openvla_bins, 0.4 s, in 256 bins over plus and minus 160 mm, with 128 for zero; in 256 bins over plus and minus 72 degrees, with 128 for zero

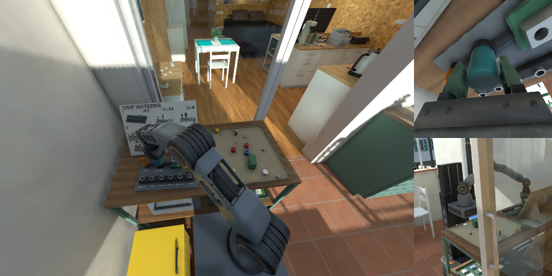R -267 110 746, 0 68 73, 93 27 -25, 52. Base. Head -7 47. Camera 693, 0 -68 -73

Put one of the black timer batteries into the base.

144 92 86 128 125 125 141 128 128 128 128 128
